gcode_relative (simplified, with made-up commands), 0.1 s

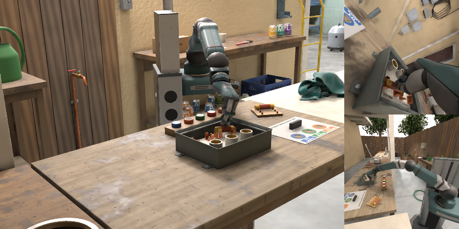R -5 -814 67, -25 -31 -91, 22 -94 26, 0, tips 12 43 124, 21 49 125, 4 47 125. Base. Camera -333 -2075 511, 12 95 -30, 99 -13 -3

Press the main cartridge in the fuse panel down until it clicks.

G91 G1 X0.4 Y0.3 Z-2.0
